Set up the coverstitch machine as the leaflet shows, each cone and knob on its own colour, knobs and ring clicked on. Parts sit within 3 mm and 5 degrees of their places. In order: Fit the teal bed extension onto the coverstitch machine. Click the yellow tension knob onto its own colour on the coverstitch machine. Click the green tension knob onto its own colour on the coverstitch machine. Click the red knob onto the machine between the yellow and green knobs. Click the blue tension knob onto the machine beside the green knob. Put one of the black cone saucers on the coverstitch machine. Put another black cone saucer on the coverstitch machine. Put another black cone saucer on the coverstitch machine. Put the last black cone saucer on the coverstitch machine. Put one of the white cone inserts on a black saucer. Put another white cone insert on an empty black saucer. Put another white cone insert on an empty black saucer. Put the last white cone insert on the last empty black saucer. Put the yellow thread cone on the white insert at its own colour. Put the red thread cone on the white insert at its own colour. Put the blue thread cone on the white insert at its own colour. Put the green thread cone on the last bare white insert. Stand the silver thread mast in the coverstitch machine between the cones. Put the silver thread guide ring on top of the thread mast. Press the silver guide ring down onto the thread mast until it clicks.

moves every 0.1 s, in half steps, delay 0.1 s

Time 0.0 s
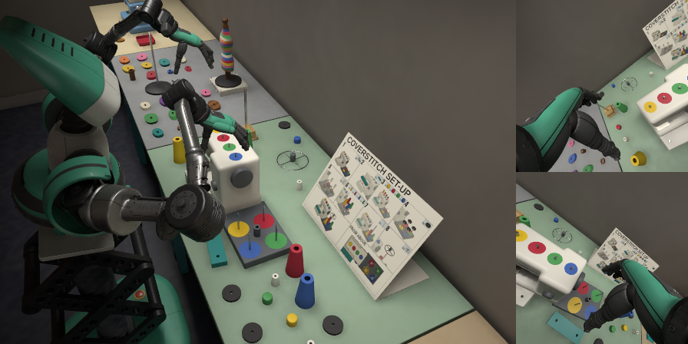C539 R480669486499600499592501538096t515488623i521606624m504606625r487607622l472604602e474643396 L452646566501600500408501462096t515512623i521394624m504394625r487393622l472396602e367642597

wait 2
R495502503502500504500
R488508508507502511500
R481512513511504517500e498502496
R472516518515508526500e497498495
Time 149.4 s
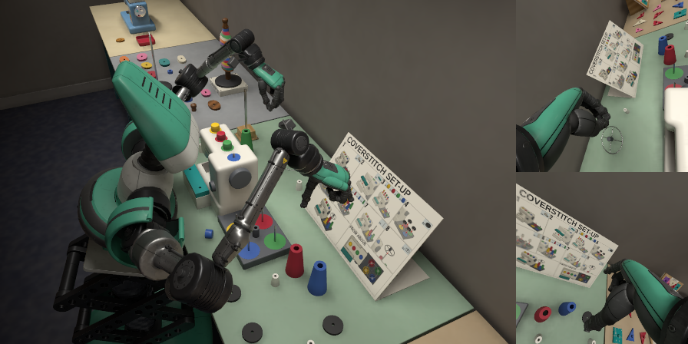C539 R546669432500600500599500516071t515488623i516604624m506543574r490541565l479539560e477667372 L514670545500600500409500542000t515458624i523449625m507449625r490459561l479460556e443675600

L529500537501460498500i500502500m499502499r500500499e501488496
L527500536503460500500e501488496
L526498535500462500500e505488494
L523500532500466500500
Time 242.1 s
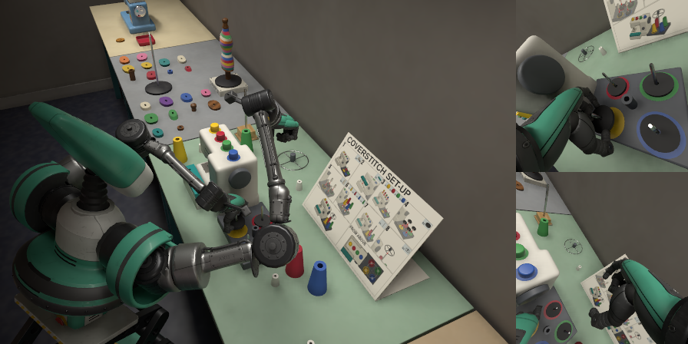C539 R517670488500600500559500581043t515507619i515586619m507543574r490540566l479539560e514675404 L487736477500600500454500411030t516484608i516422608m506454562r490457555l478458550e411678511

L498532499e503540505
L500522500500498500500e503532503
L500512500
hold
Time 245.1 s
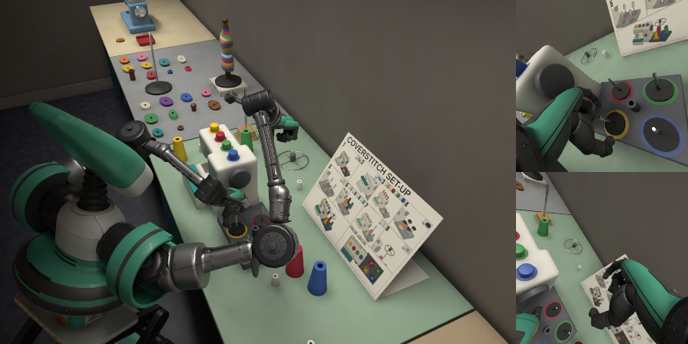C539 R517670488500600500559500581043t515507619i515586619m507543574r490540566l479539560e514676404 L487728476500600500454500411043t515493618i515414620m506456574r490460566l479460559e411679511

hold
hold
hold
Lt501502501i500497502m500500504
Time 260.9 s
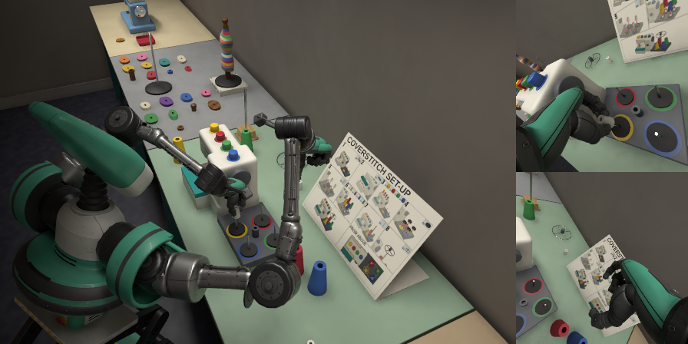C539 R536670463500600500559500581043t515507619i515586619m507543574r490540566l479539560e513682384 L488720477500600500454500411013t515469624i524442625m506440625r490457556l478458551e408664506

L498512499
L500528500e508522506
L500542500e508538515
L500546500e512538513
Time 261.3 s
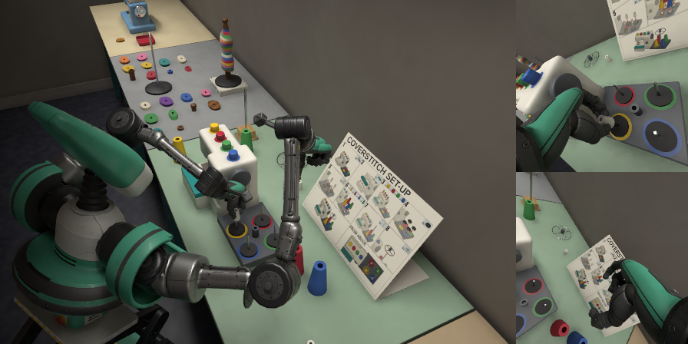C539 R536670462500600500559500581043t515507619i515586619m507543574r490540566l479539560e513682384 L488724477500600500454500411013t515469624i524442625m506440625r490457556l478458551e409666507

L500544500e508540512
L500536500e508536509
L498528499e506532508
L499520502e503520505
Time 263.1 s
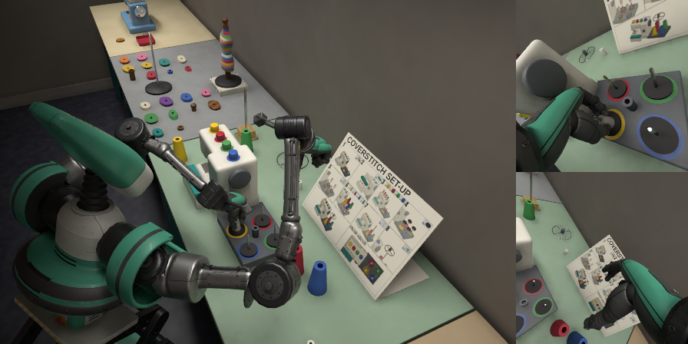C539 R536670463500600500559500581096t516490623i522605624m505595626r490540566l479539560e514682384 L488734476500600500454500411013t515469624i523442625m506440625r490457556l478458551e411676510

Rt499499500
Rt499502501i500498501m500496500 Lt500491498i499503499m500505498
Rt500508501i500492501m500488500 Lt500497499i500501499m500502499
Rt500512501i500489501m500488500 Lt500501500i500499500m500499500
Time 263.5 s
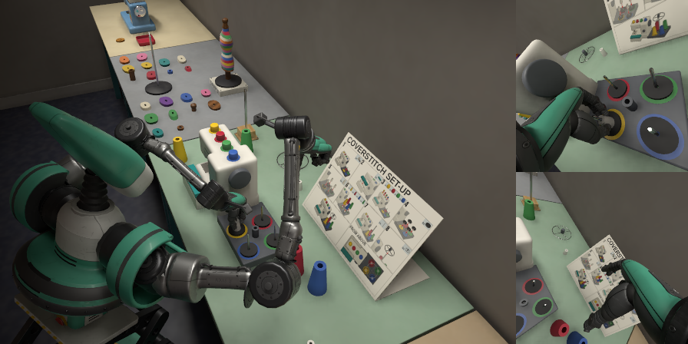C539 R536670463500600500559500581096t515489623i524604625m506602625r490540566l479539560e514682384 L488734476500600500454500411013t515469624i523442625m507440625r490457556l478458551e411676510

Rt500512501i500488500m500488500 Lt500501500i500499500m500499500
Rt500512500i500489500m500488500 Lt500502500i500498500m500498500
Rt500512500i500489500m500488500 Lt500502500i500497500m500498500
Rt500512500i500489500m500488500 Lt500505500i500492500m500494500r500501501l500501501
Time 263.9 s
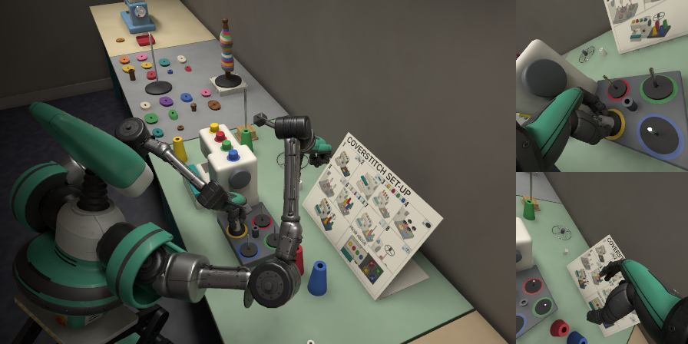C539 R536670463500600500559500581068t515504625i524589626m506586625r490540566l479539560e514682384 L488734476500600500454500411018t515472624i523440625m507438625r490457556l478458551e411676510

Rt500512500i500489500m500489500 L500498500i500492500m500494500r500501502
Rt500510500i500490500m500495500 Lt500502500r500502506l500501504
Rt500502500i500495500m500496500 Lr500501504
Rt500502500i500496500 Lr501502504l501501506
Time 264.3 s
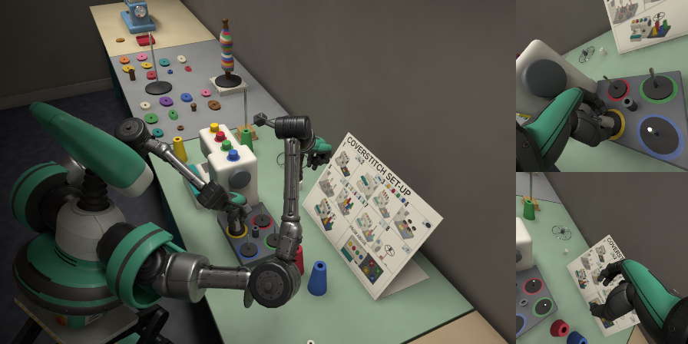C539 R536670463500600500559500581042t515518625i524576626m506575625r490540566l479539560e514682384 L488734476500600500454500411028t515475624i523432625m507432625r490459560l478460553e411676510

Lr501502503l501500503
Rt500508499i500495499m500496499r500501499l500500499 Lr500501503l500500503
Rt500501500i500499500m501500500r500501500l500501500 Ll500500502
Rt500501500i500501500m500501500l500501500 Lr500500502
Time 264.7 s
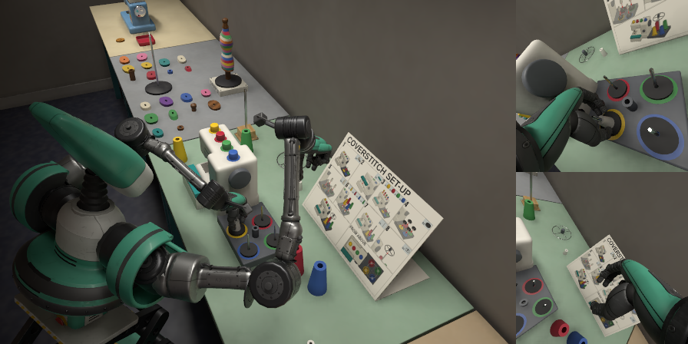C539 R536670463500600500559500581035t515521624i524572625m506572625r490540565l479539559e514682384 L488734476500600500454500411028t515475624i523432625m507432625r490461564l478460558e411676510

Rr500500501l500500501 Lr500500502
Ri500501500
L500496500r500499501l501501501
R500502503 L500492500
R500514516 L500476500
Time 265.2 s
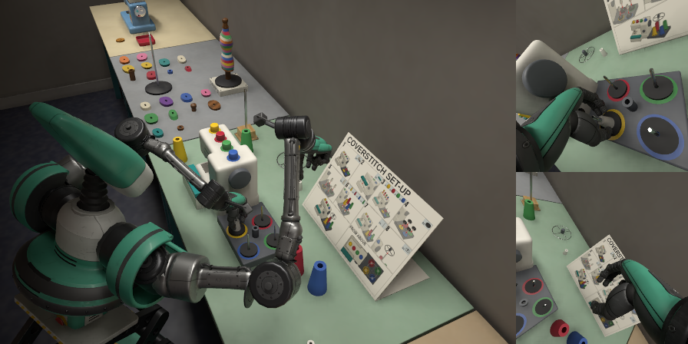C539 R536670463500600500559500581038t515520624i524573625m506573625r490541566l478539560e514682384 L488733476500600500454500411028t515475624i523432625m507432625r490460566l479461560e411676510

R500528534 L499458502
R502542551 L499438502
R503550562 L500422500500498500500e495464491
R503560574 L502404501500496500500e487434476
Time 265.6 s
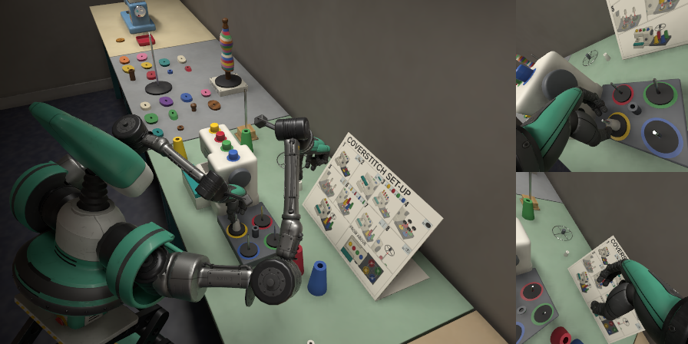C539 R536675469500600500559500581038t515520624i524573625m506573625r490541566l478539560e514683386 L488726477500600500454500411028t515475624i523432625m507432625r490460566l479461560e410673510

R504566582 L503392503500494500500e480412462
R503572586500498500500 L504388511500492500500e478424464
R503572589 L503388521500492500500e477434465
R503574589 L499394536500490500500e477448475
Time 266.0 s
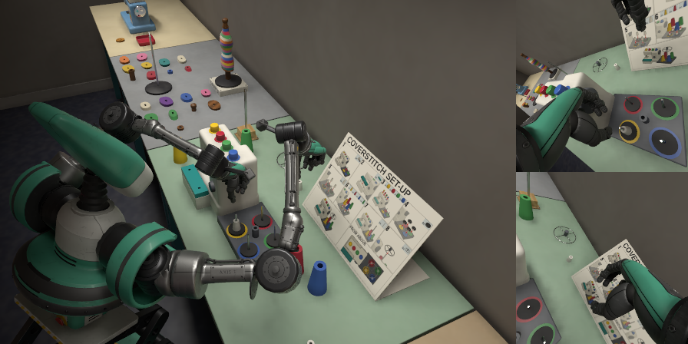C539 R537690487500600500558500582038t515520624i524573625m506573625r490541566l478539560e516685393 L489703478500600500459500409028t515475624i523432625m507432625r490460566l479461560e407659504

R503572589 L494398550500490500500e476462488
R505572588 L485412568500490500500e474476507
R505572588 L473428582500490500500e466482521
R505572588 L461444590500492500500e455486538
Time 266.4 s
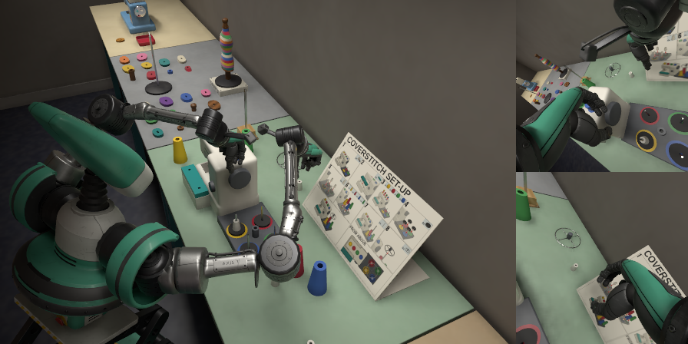C539 R538705504500600499558501582038t515520624i524573625m506573625r490541566l478539560e517688405 L487683489500600500465500406028t515475624i523432625m507432625r490460566l479461560e402651501

R503570589 L450454591e444488547
R503568586 L435462586500504500500e431490557
R503566581503498500500 L426470582500508500500e419496562
R503558571 L419478578500510500500e413502563
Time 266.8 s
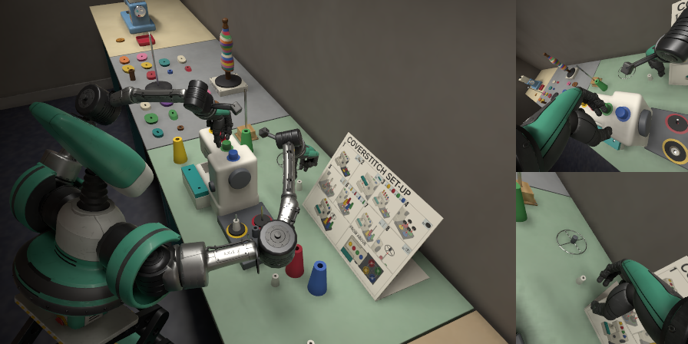C539 R539720522500600499558501582038t515520624i524573625m506573625r490541566l478539560e515692419 L476674507500600500466500406028t515475624i523432625m507432625r490460566l479461560e391648510

R504548561 L416482575500512500500e410508557
R503536547 L414486574502512501500e407516552
R503528534 L413490573502512501500e407520545
R503514518 L413494573500512500500e407524539
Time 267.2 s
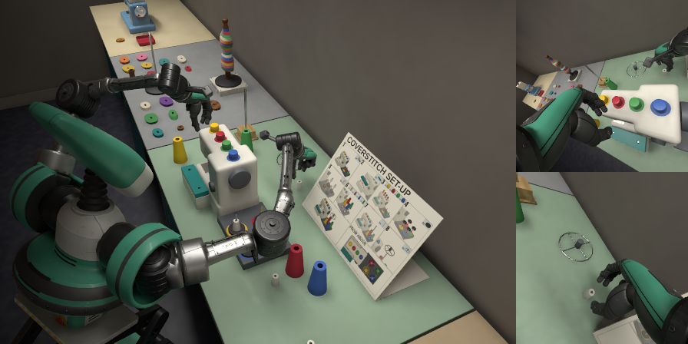C539 R539730534500600500557500582038t515520624i524573625m506573625r490541566l478539560e512695430 L459671523500600500458500409028t515475624i523432625m507432625r490460566l479461560e372650522

L413496573500512500500e408530535
L413498573499510502500e412532527
R498498499 L414498574499510502500e415534520
L416500575500510500500e421540517
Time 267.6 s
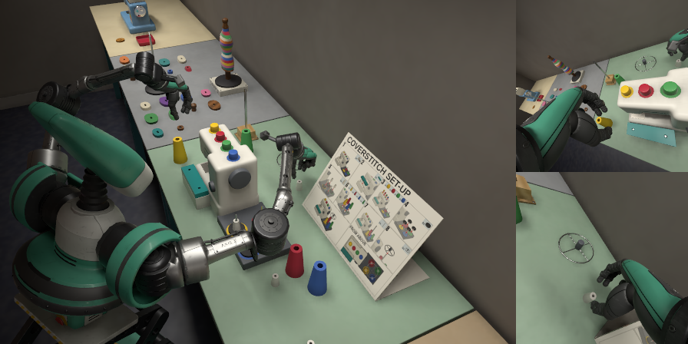C539 R539731535500600500557500582038t515520624i524573625m506573625r490541566l478539560e511695432 L444670536500600500452500412028t515475624i523432625m507432625r490460566l479461560e353655529

L416502575502508501500e427546515
L417502574502508501500e435542508
L421502569500508500500e439536501
L431502560500508500500e447530497
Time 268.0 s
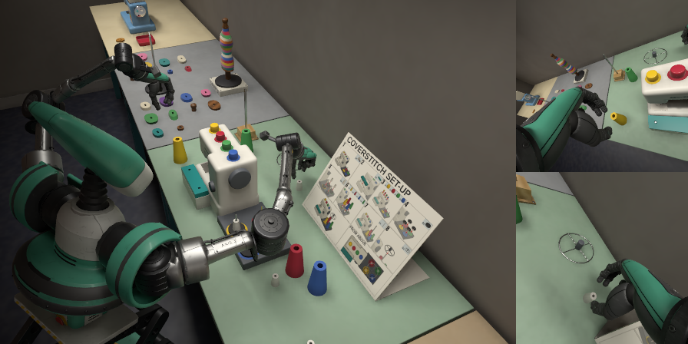C539 R539731535500600500557500582038t515520624i524573625m506573625r490541566l478539560e511695432 L424671553500600500446500416028t515475624i523432625m507432625r490460566l479461560e338664532

L443500552500506500500e463522498
L457500539502506501500e473518498
L467502530e481510497
R500500500 L481500516500502500500
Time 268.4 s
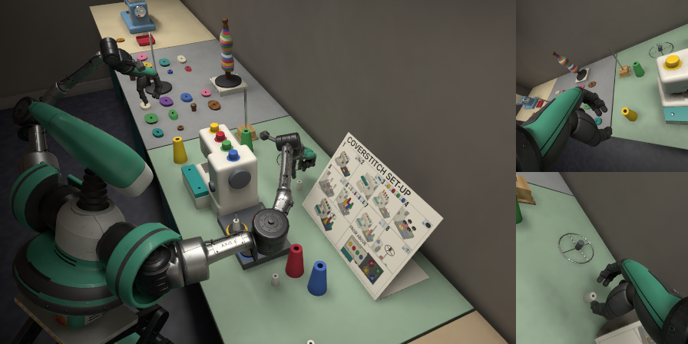C539 R539731535500600500557500582038t515520624i524573625m506573625r490541566l478539560e511696432 L414671563500600500442500419028t515475624i523432625m507432625r490460566l479461560e329669531

hold
hold
hold
R504516498
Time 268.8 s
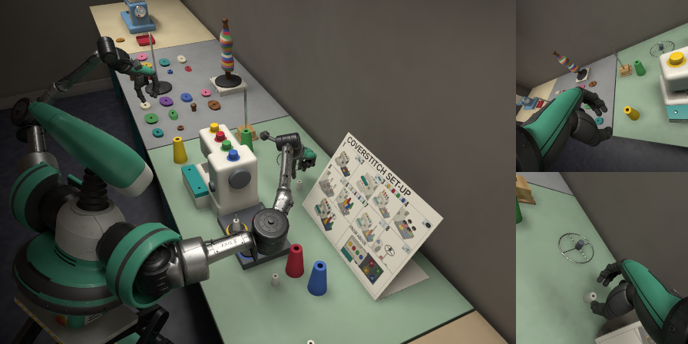C539 R539731535500600500557500582038t515520624i524573625m506573625r490541566l478539560e511696432 L412671564500600500441500419028t515475624i523432625m507432625r490460566l479461560e327670531

R508536496
R511552496
R507556498
R503552500
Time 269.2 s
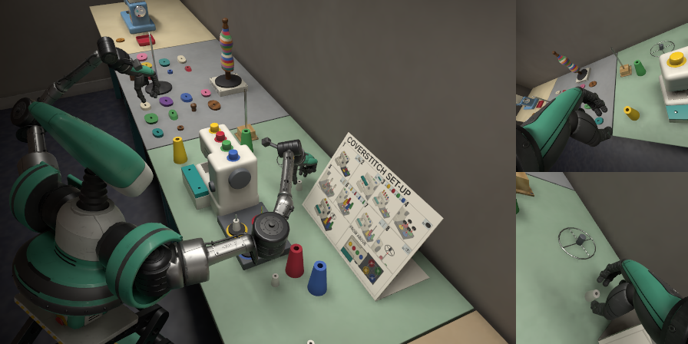C539 R541737535500600500557500582038t515520624i524573625m506573625r490541566l478539560e511698431 L412671564500600500441500419028t515475624i523432625m507432625r490460566l479461560e327670531

R500546500
R500534500
R498524499
hold
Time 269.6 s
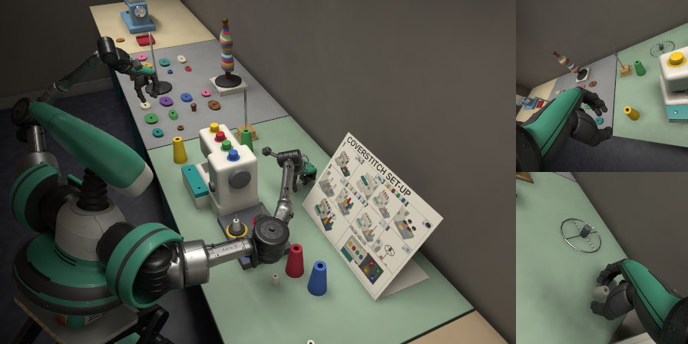C539 R541747535500600500557500582038t515520624i524573625m506573625r490541566l478539560e511702431 L412671564500600500441500419028t515475624i523432625m507432625r490460566l479461560e327670531

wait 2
R500506500t500499500
hold
R500496500t500505500i500495500m500495500e502490501
R501480498t500504500
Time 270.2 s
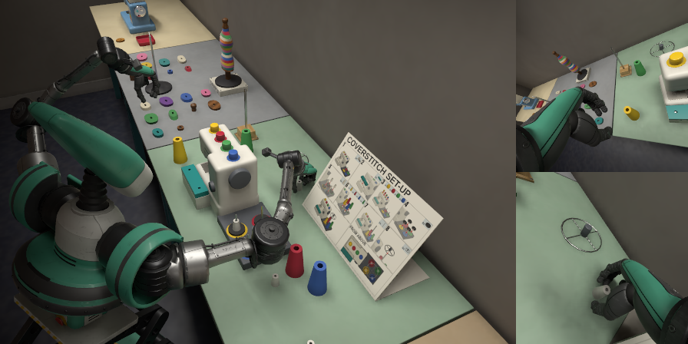C539 R541747535500600501557500582038t515521624i524573625m506573625r490541566l478539560e511703431 L412671564500600500441500419028t515475624i523432625m507432625r490460566l479461560e327670531

R501472498t500504500i500495500m500495500
Rt500504500i500495500m500495500
R498492499i500495500m500495500 L498498499
Rt500504500i500495500m500495500
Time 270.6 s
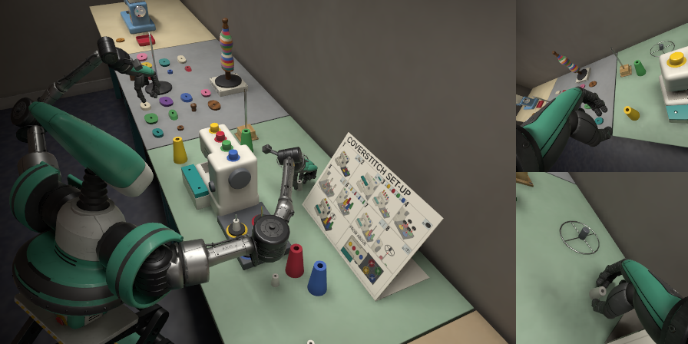C539 R541744535500600500557500582027t515525624i524567626m506568625r490541566l478539560e511700431 L412671564500600500441500419028t515475624i523432625m507432625r490460566l479461560e327670531

Rt500504500i500494500m500495500
Rt500504500i500494500m500495500
Rt500504500i500494500m500495500
Rt500499500m500495500
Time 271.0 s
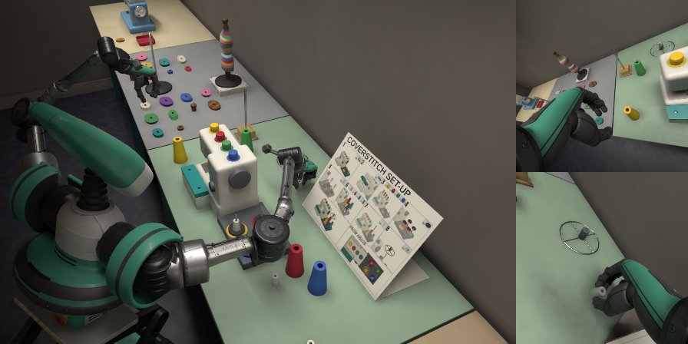C539 R541744535500600500557500582016t515529624i524561626m506561625r490541566l478539560e511700431 L412671564500600500441500419028t515475624i523432625m507432625r490460566l479461560e327670531

Rt500504499i499497499m500499499
Rt501511497i499496498m500497498r500500498l501500498
Rt502519494i499494497m500495497r500500497
Rt502519494i499492497m500493497l501500497
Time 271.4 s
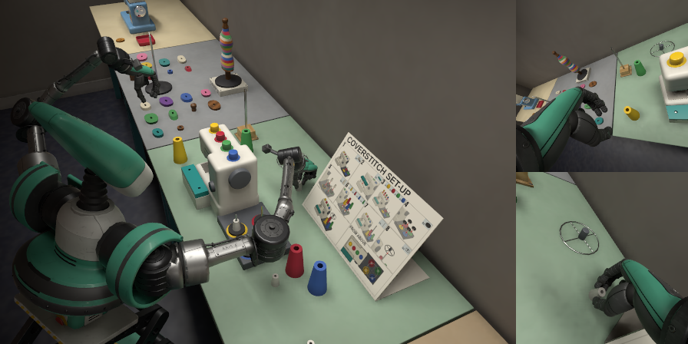C539 R541744535500600500557500582014t515529624i524558626m506559625r490541566l479539560e511700431 L412671564500600500441500419028t515475624i523432625m507432625r490460566l479461560e327670531

Rt501517495i498491497m500492497r500500497l501500497
R500496500r500500497
R500476500r500500497l500500498
R497454497m499492496r500500497l500500498
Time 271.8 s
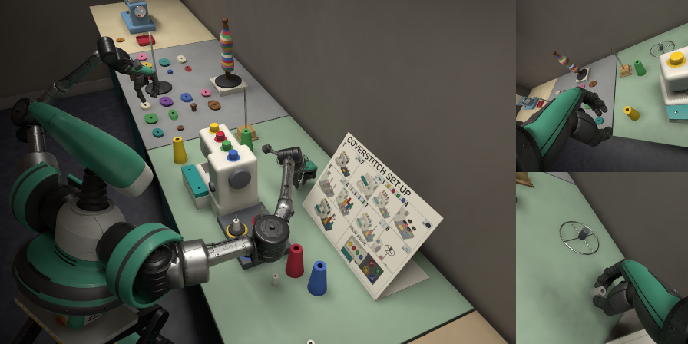C539 R541744535500600500557500582012t516532624i524559625m507559625r490540563l479539556e511700431 L412671564500600500441500419028t515475624i523432625m507432625r490460566l479461560e327670531

R490434487
R479426472r500501497l500501498
R466428450
R453434429500498500500e521476431
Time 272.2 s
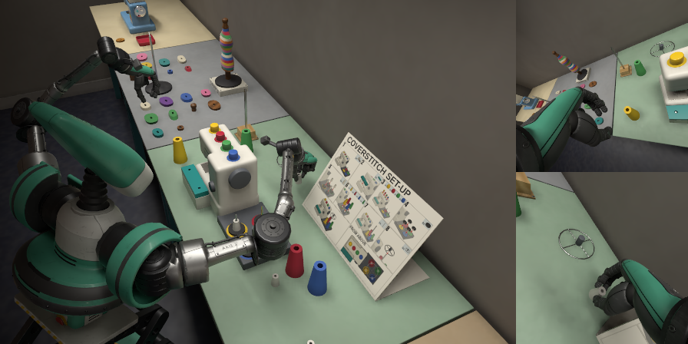C539 R539732532500600501557500582012t515532624i524559626m506559625r490540559l479539554e513697428 L412671564500600500441500419028t515475624i523432625m507432625r490460566l479461560e327670531

R443448415r499501498l500501498e520480417
R437458408
R432468406
R432474406
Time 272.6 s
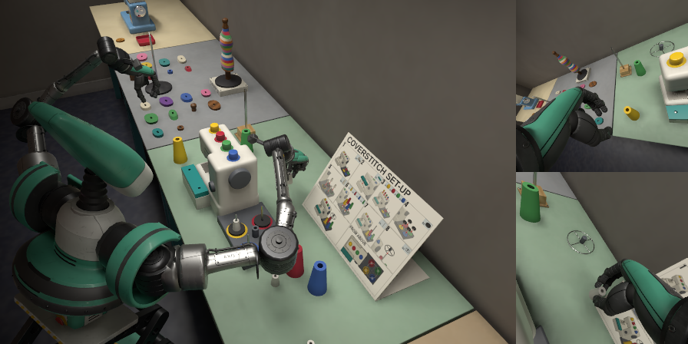C539 R529721517501600501557499582012t515532624i524559626m506559625r490542557l478541552e516693413 L412671564500600500441500419028t515475624i523432625m507432625r490460566l479461560e327670531

R433480409r500502499l500501499
R434486413
R441490424e495492438
R450492435497502500500e493490452
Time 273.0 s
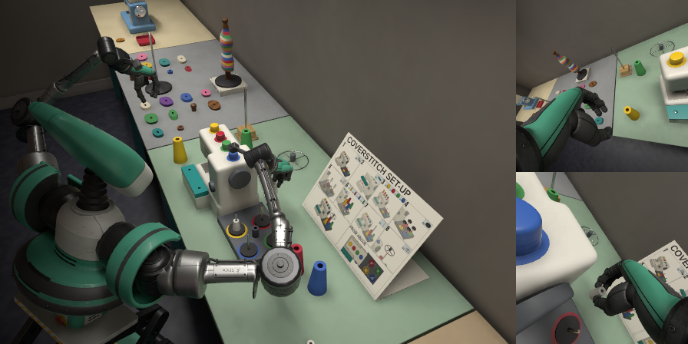C539 R517717501501600501556498583012t515532624i524559626m506559625r490543556l478542551e517693397 L412671564500600500441500419028t515475624i523432625m507432625r490460566l479461560e327670531

R460494448
R470496461
R484498479
R494500492
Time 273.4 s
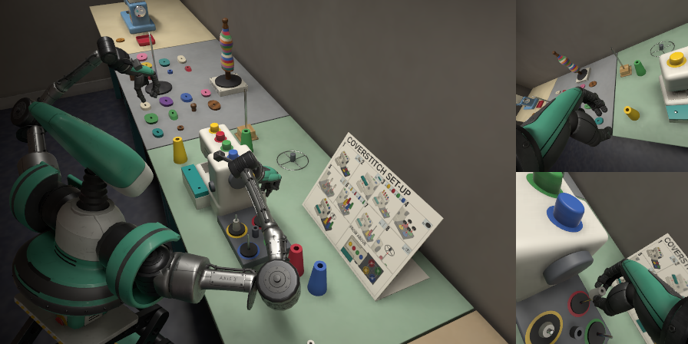C539 R507715488501600501557499582012t515532624i524559626m506559625r490543556l478542550e516692388 L412671564500600500441500419028t515475624i523432625m507432625r490460566l479461560e327670531

hold
R500500500499500502500
hold
hold
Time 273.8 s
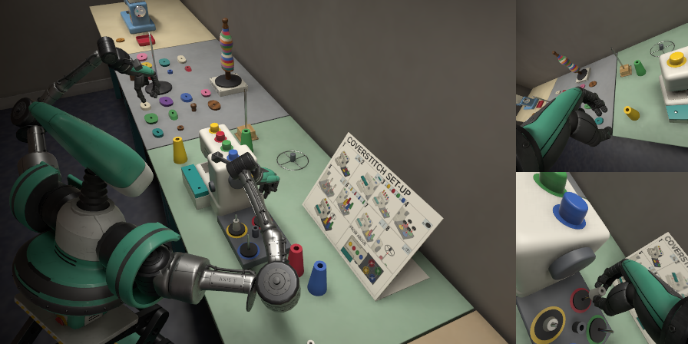C539 R506715487501600500557500582012t515532624i524559626m506559625r490543556l478542550e515692388 L412671564500600500441500419028t515475624i523432625m507432625r490460566l479461560e327670531

R503504500
R507508501
R506512500
R503510500
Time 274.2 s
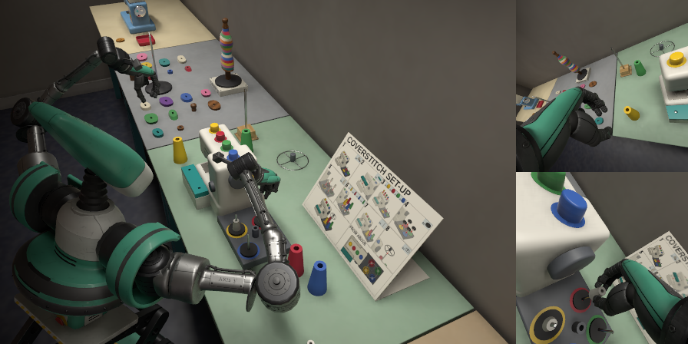C539 R506716487500600500557500582012t515532624i524559626m506559625r490543556l478542550e515692387 L412671564500600500441500419028t515475624i523432625m507432625r490460566l479461560e327670531

R501512498
R500512500
R498512499
R498512499
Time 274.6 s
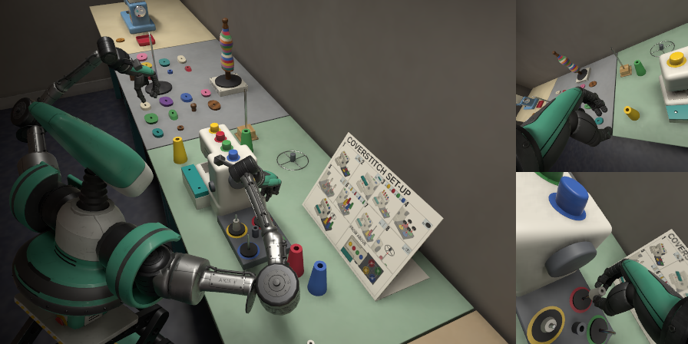C539 R507719487500600500557500582012t515532624i524559626m506559625r490543556l478542550e515693387 L412671564500600500441500419028t515475624i523432625m507432625r490460566l479461560e327670531

hold
hold
hold
R500512500
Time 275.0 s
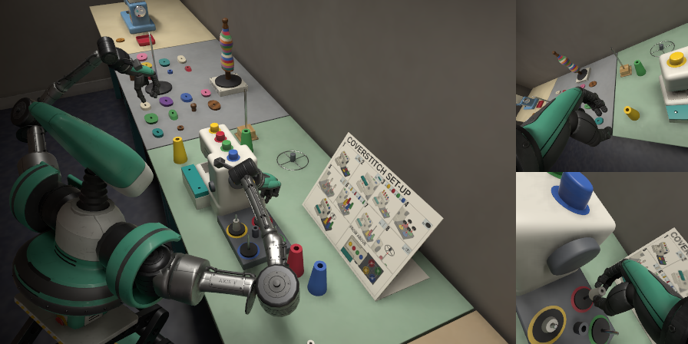C539 R507720487500600500557500582012t515532624i524559626m506559625r490543556l478542550e515693386 L412671564500600500441500419028t515475624i523432625m507432625r490460566l479461560e327670531

R500526500
R500540500
R500546500
R500544500
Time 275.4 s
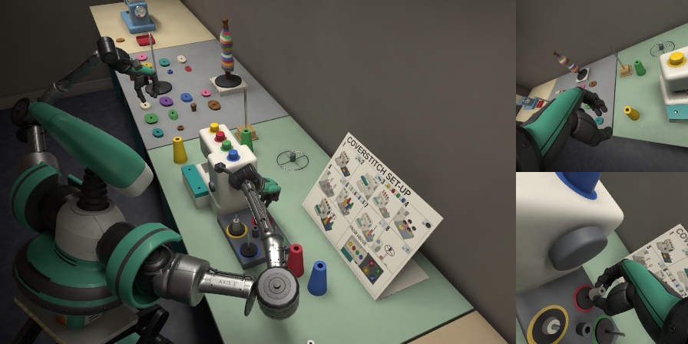C539 R507726487500600500557500582012t515531624i524559625m506559625r490543556l478542550e515694385 L412671564500600500441500419028t515475624i523432625m507432625r490460566l479461560e327670531

R500538500t500516495
R500528500
R500518500
R500508500
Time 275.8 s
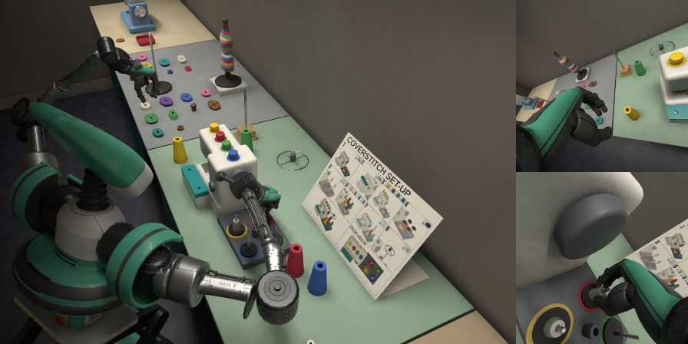C539 R507733487500600500557500582012t515531624i524558625m506559625r490543556l478542550e515696384 L412671564500600500441500419028t515475624i523432625m507432625r490460566l479461560e327670531

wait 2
Rt500508498i499496499m500496499
Rt501500500i500499500m500499500
Rt500499500i500501500m500501500
Rt500499500i500502500m500502500
Rt500499500i500503500m500503500
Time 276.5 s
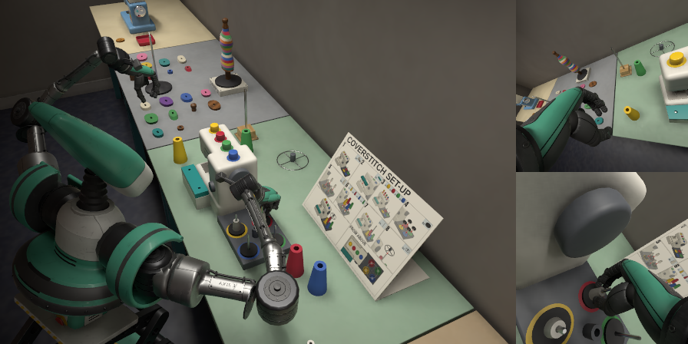C539 R507734487500600500557500582015t515529624i524559626m506560625r490543556l478542550e515696384 L412671564500600500441500419028t515475624i523432625m507432625r490460566l479461560e327670531

Rt500498500i500503500m500503500
Rt500491500i500510500m500509500r500498504l500499503
Rt500490500i500512500m500511500
Rt500494500r500498507l501498506
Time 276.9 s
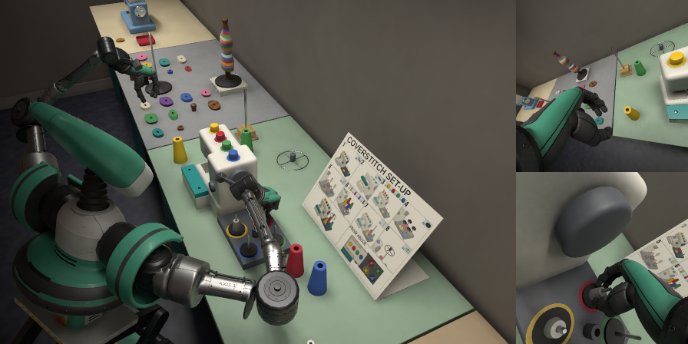C539 R507734487500600500557500582022t515527624i524564626m506564625r490543556l478542551e515697384 L412671564500600500441500419028t515475624i523432625m507432625r490460566l479461560e327670531

Rr500500504l501499503
Rr500500504l501498504
Rr500500502l501499503
Rr500500502
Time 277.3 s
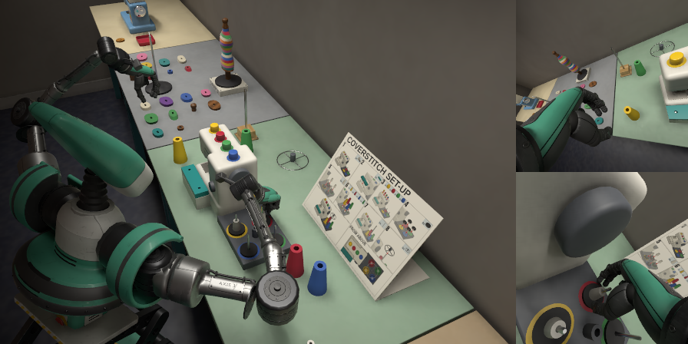C539 R507734487500600500557500582038t515520624i524574626m506573625r490541563l478540556e515697384 L412671564500600500441500419028t515475624i523432625m507432625r490460566l479461560e327670531

Rr500500502l500500502
R498498499
R498496499r500499501
R500486500r500499501
R500470500
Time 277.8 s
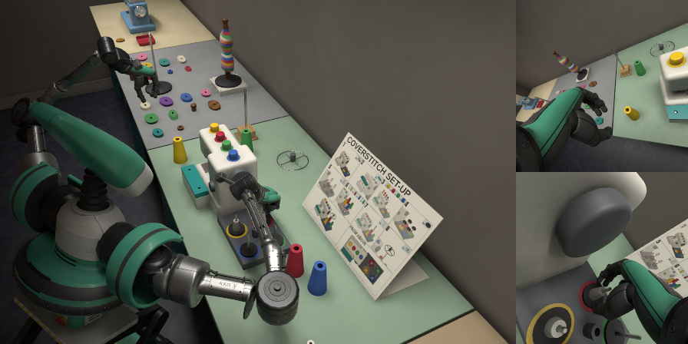C539 R507734487500600500557500582038t515520624i524574626m506573625r490541565l479539559e515696384 L412671564500600500441500419028t515475624i523432625m507432625r490460566l479461560e327670531

R505454497500502500500
R512442492500506500500
R531436485500512500500
R553440474500520500500e496480486
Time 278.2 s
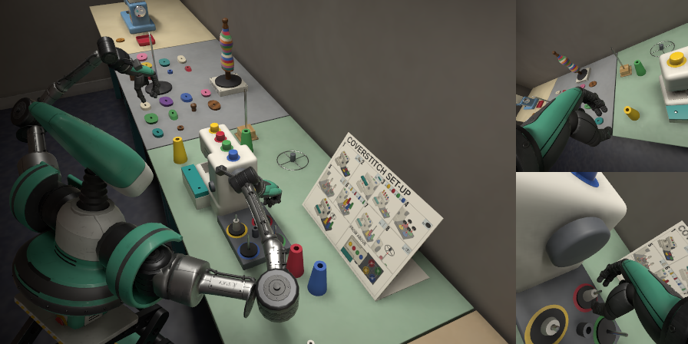C539 R508727486500600500558500581038t515520624i524574626m506573625r490540566l478539559e515695385 L412671564500600500441500419028t515475624i523432625m507432625r490460566l479461560e327670531

R574448465500526500500
R583456460500530500500
R582466459500530500500
R576474462500528500500
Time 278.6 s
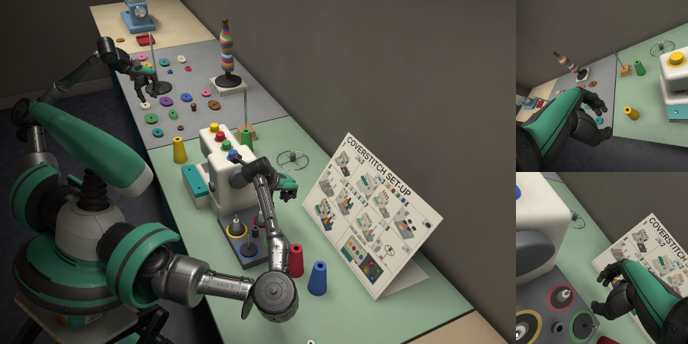C539 R521715480500600500571500570038t515520624i524574626m506573625r490540566l478539559e514692381 L412671564500600500441500419028t515475624i523432625m507432625r490460566l479461560e327670531

R567480467500524500500
R557484472500522500500
R540488481501516498500
R519494490
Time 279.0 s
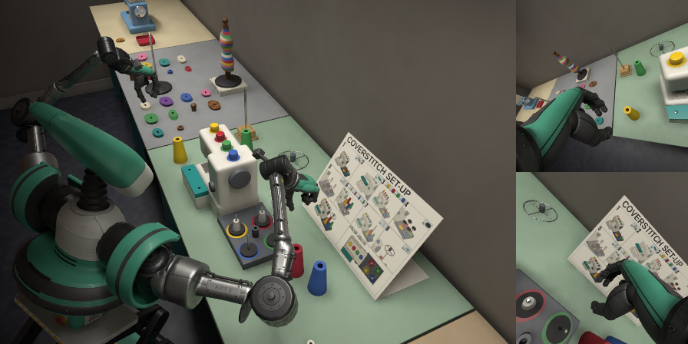C539 R534711474499600500581500558038t515520624i524574626m506573625r490540566l478539559e513692379 L412671564500600500441500419028t515475624i523432625m507432625r490460566l479461560e327670531

hold
hold
hold
hold
hold
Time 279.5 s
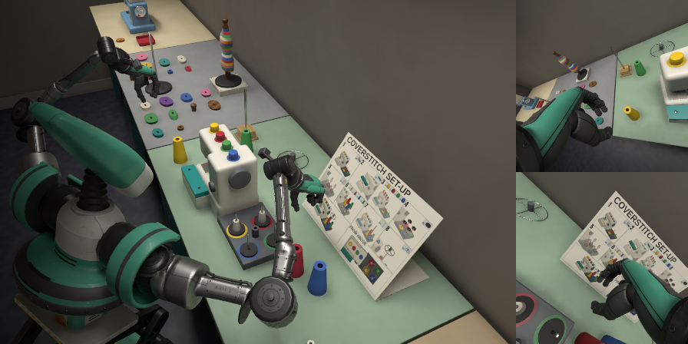C539 R538710472500600501584500554038t515520624i524574626m506573625r490540566l478539559e513692378 L412671564500600500441500419028t515475624i523432625m507432625r490460566l479461560e327670531

B501506494
B502516484
B503530472
B504541461
B506551451
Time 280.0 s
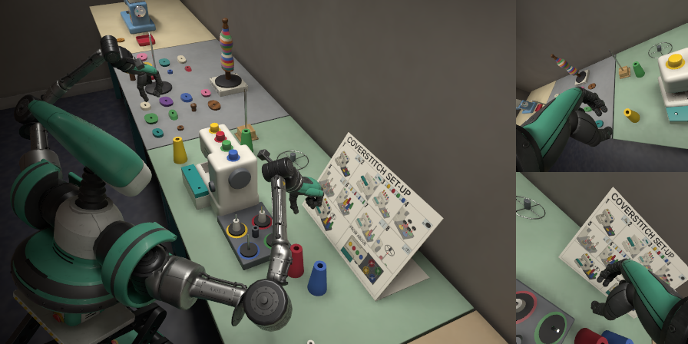C539 R537710470500600501586500551038t515520624i524574626m506573625r490540566l478539559e507692377 L414671565500600500439500421028t515475624i523432625m507432625r490460566l479461560e328670537

B508558443
B510564438
B510568434
B511570432
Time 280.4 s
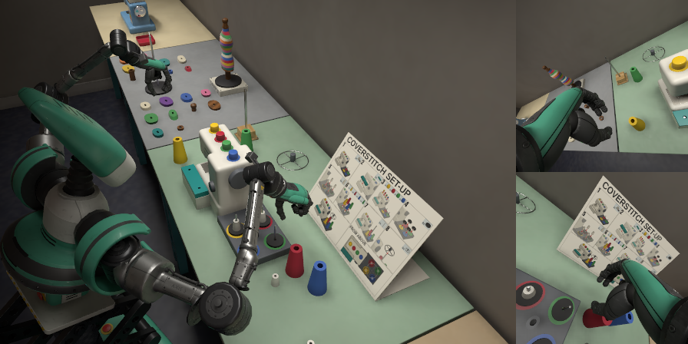C539 R527710461500600501593500537038t515520624i524574626m506573625r490540566l478539559e484692375 L421671576500600500427500432028t515475624i523432625m507432625r490460566l479461560e331670560

B510569433
B510566436
R501502498499500502500 L503500500 B508560442
B507552449
